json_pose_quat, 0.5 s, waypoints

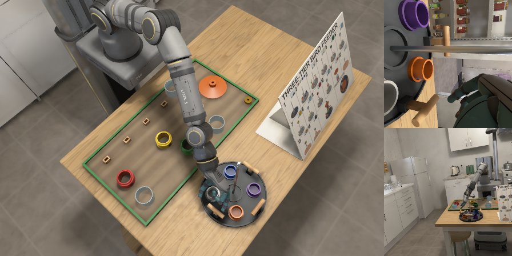R 663 -225 95, 9 -64 -76, 99 13 1, 47, tips 13 -1 104, 12 79 105, 5 37 61. Base. Camera 811 -401 1001, -35 32 -88, 76 65 -7
{"arm": {"position": [0.663, -0.225, 0.095], "rotation": [0.260, 0.619, 0.706, -0.223], "gripper": 0.047, "thumb": [0.013, -0.001, 0.104], "index": [0.012, 0.079, 0.105], "middle": [0.005, 0.037, 0.061]}, "base": [0.000, 0.000, 0.000]}

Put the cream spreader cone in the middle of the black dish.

{"arm": {"position": [0.662, -0.225, 0.095], "rotation": [0.259, 0.618, 0.708, -0.223], "thumb": [0.012, -0.001, 0.104], "index": [0.012, 0.080, 0.105], "middle": [0.005, 0.037, 0.062]}}
